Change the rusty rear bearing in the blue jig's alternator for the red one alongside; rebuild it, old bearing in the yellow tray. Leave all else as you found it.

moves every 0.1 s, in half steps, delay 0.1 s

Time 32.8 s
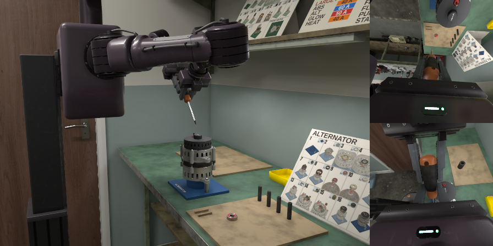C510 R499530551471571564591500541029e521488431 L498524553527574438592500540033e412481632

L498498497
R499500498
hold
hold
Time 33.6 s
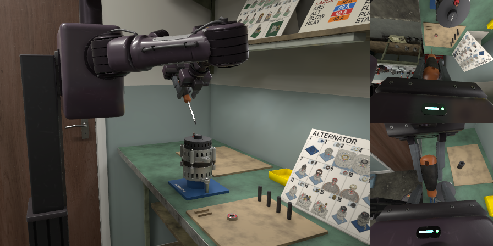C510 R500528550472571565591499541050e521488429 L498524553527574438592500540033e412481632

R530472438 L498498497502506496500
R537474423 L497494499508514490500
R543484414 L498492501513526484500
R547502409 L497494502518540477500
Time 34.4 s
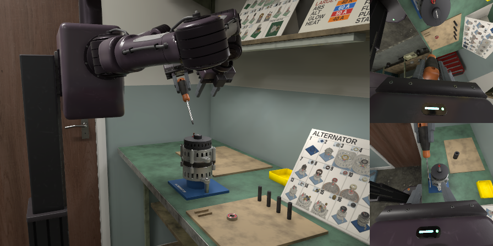C510 R517525517472570565591499541050e505490404 L498523554520580443596471493033e416475631

R550530410 L496502512533582456500
R551528411 L495500513532584458500e517462483
R545526420 L495500513532586461500
R537522431 L494500512528588463500
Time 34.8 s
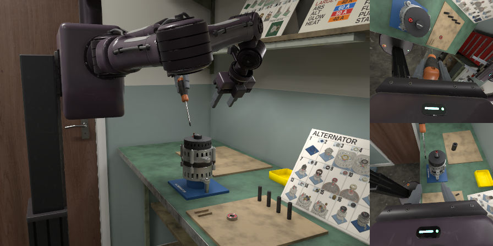C510 R527531500471570565591499541050e497492396 L497523557516586452566454440033e420468628

R529518446 L494500512528588466500
R521512464 L495500513527590469500e518462477
R511508478 L495500513525592473500e518458473
L493500515525592476500
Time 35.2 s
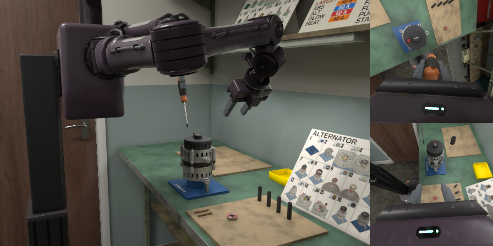C510 R536536485471570565591499541050e495492395 L497523559510593464491465407033e423460623

L493500515523592477500
L493500515522594480500
L495500513520596484500e516462467
L495498513520596486500e515460463
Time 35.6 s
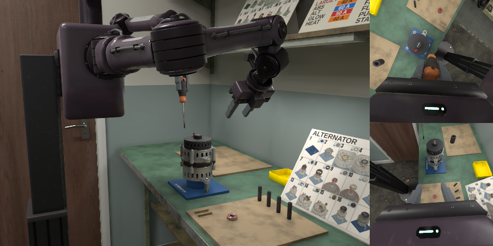C510 R537536483471571565591500541050e494492395 L496524562505597476427488433033e426453618

L495502513519596489500e515464463
R497498499 L495508513517598493500e518466463
L495518513517592496500e519474468
L495532513514580495500e519484475
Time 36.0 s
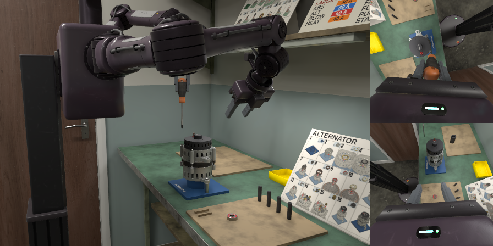C510 R537536483471571565591500541050e495492395 L496524565501599487401499489033e429444610

L495544511512566496500
L497546509509552496500
L496544508506534498500
L495536503503518498500
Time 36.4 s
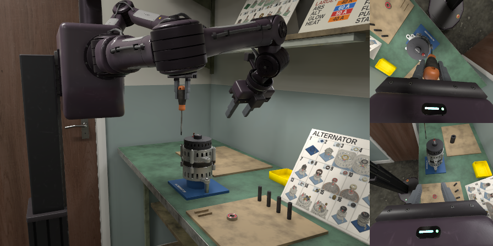C510 R537536483472571565591500541050e495492395 L496532567499600498411500545033e433442606

L496526501
hold
L496500501500500500500
hold
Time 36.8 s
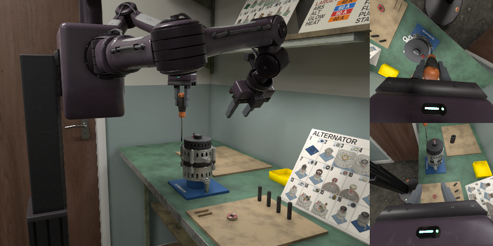C510 R537536483471571565591500541050e495492395 L496540568500600500417500556033e435444607

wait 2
R497498502
R496496505 L498500504
R496496505
hold
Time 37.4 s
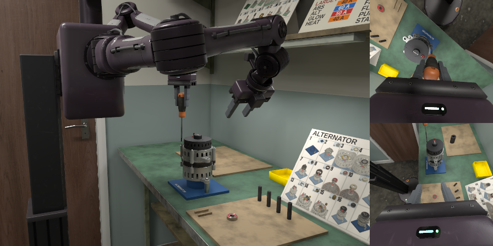C510 R537536484471571565591500541050e495492395 L495540568500600500417500556033e435444607

R497498502 L497498502
hold
hold
L496498501
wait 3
L498502501500508500500
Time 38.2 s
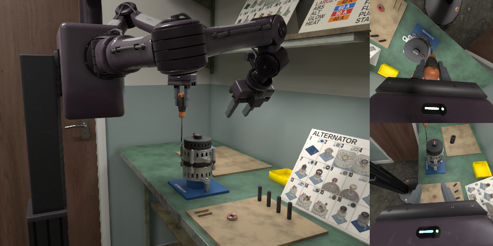C510 R537536484472571565591500541050e495492395 L495540568500600500417500556033e435444607

L497506499500516500500
L499508498500520500500
L499510498500522500500
L497510499500516500500
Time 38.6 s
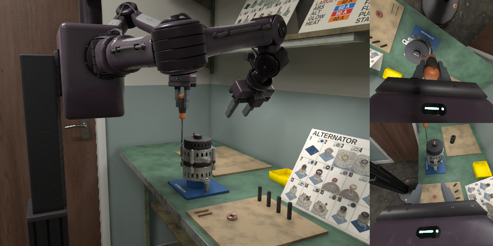C510 R537536484472571565591500541050e495492395 L496541568500600500424500565033e435444606

L496510501
L497510502
L497510502
L496498501
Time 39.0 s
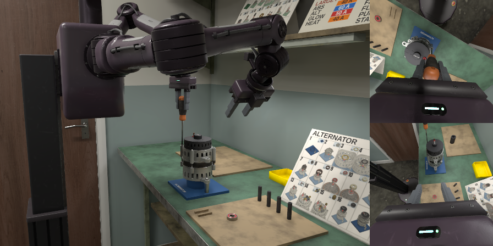C510 R537536484472571565591499541050e495492395 L496543567500600500428500569033e436444606

hold
hold
L497500502
hold
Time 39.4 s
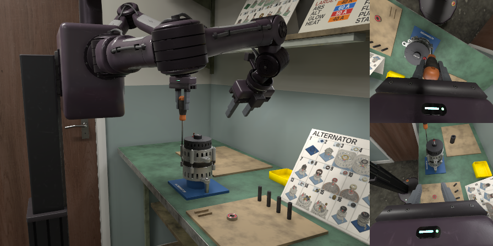C510 R537536484471571565591500541050e495492395 L496543567500600500427500569033e436444606

hold
L496502501
L497504502500492500500
L495506503500452500500
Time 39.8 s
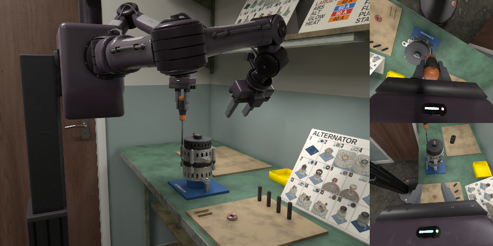C510 R537536484472571565591499541050e495492395 L496543567500600500427500569033e436444606

L495508503498410501500
L495508503498392501500
L494508502498388501500e509522513
L494508502500386500500e508518512
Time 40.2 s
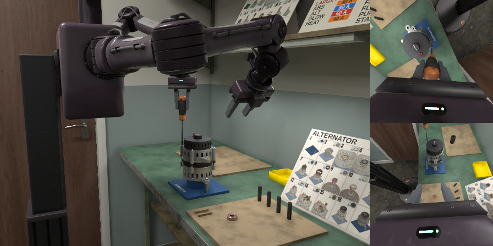C510 R537536484472571565591500541050e495492395 L496543568500600500400500510033e437448609

L493508500500386500500e509522513
L493508500498386501500e510524515
L493508500497394499500e508522512
L494506499498434501500
